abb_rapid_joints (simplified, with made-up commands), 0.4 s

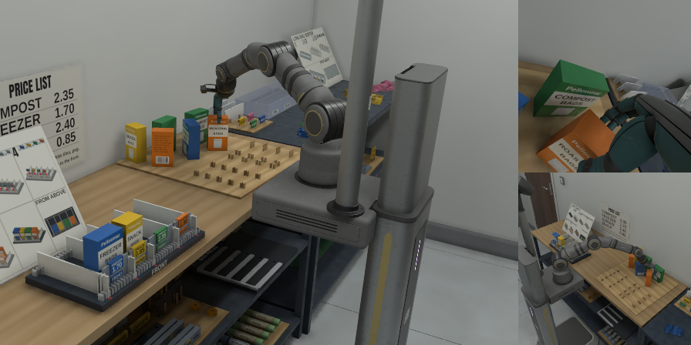R joints 26 57 -11 58 -11 31 33, 587 -357 125, 0 0 -100, 59 -81 0, 51, tips 13 7 105, 18 71 106, 3 71 105. Torso joints 579. Base. Camera -460 1488 757, 40 -84 -36, -89 -45 6
MoveAbsJ [26.0,57.4,-10.6,58.2,-11.2,31.0,32.7], v10, fine, tool0;
g_MoveTo 51.4;
Set_thumb [12.9,7.1,104.6];
Set_index [18.2,71.4,105.7];
Set_middle [3.4,70.8,105.3];
Set_torso [578.9];
Set_base [0.0,0.0,0.0];

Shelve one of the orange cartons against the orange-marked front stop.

MoveAbsJ [26.0,57.7,-10.7,58.3,-11.3,30.5,32.9], v10, fine, tool0;
g_MoveTo 47.8;
Set_thumb [12.9,10.1,104.6];
Set_index [17.2,69.4,105.7];
Set_middle [3.4,67.8,105.3];
